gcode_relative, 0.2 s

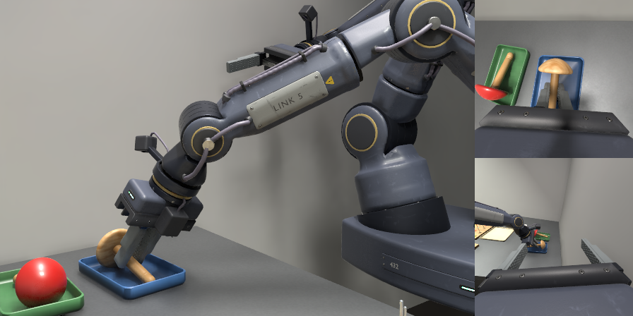R 263 -335 291, 98 -6 -20, -1 -97 22, 110. L 567 -262 31, 29 -45 -85, -96 -8 -28, 15. Camera 953 441 307, -63 -76 -16, -77 64 0

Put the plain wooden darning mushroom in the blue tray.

T2 G91 G1 X0.0 Y0.0 Z0.0 A0.0 B0.0 C0.0 S38.0
